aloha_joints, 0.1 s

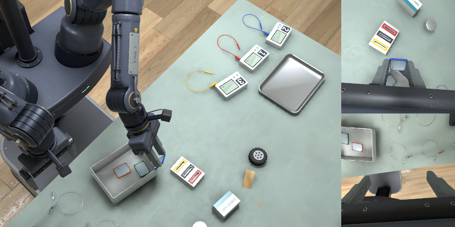R joints 0 12 11 93 -22 80 15, 431 -234 241, 0 0 -100, 0 -100 0, 110. L joints -25 43 7 95 -65 43 -74, 559 11 114, 52 5 -85, 46 -85 24, 34. Torso joints 460. Camera 920 -388 1292, -32 39 -87, 73 68 3
[-0.433, 0.745, 0.131, 1.657, -1.138, 0.754, -1.290, 0.31, 0.001, 0.217, 0.185, 1.619, -0.390, 1.390, 0.268, 1.00, 0.460]

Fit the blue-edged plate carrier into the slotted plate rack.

[-0.470, 0.732, 0.052, 1.729, -1.320, 0.688, -1.230, 0.00, 0.001, 0.217, 0.185, 1.619, -0.390, 1.390, 0.268, 1.00, 0.460]
